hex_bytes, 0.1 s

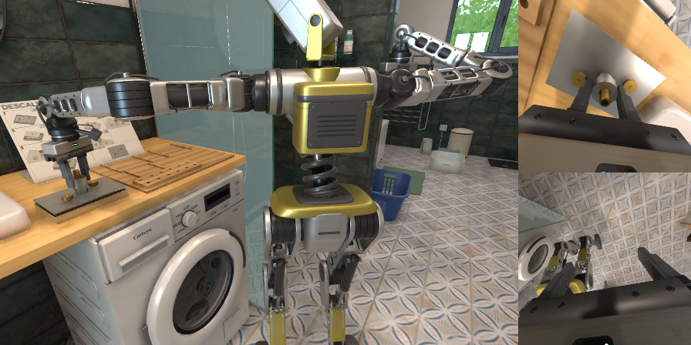R 484 127 1018, 0 100 0, 100 0 6, 110. L -525 298 718, 0 100 0, -26 0 -96, 41. Base. Camera 1257, -1 37 93, 100 2 0

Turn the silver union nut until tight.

8008008008008008000008008008008018007BD7E3800800800
